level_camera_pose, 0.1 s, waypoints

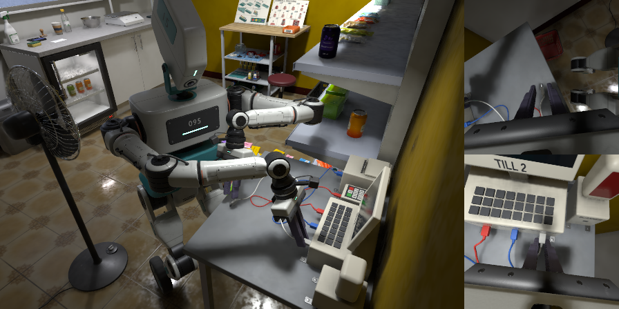R 197 702 575, 33 92 -20, -50 0 -86, 16. L -15 691 772, -10 94 -34, -68 19 71, 30. Base. Camera 745, -1 56 83, 100 2 0
R549676394533592480450500414016 L496673443490594466432519571030 B500500500

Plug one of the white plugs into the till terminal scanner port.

R549676394533593481450500413030 L496676442489594467431517571020
